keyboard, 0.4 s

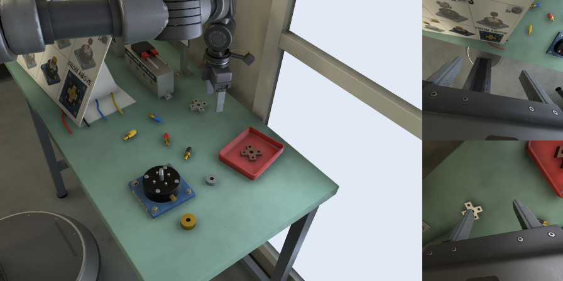R 54 671 865, 0 100 0, 30 0 -95, 75. L -352 399 857, 0 100 0, 63 0 -78, 110. Camera 749, 5 70 72, 100 -7 0

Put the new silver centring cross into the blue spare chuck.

R> a33 f15 w45 q4
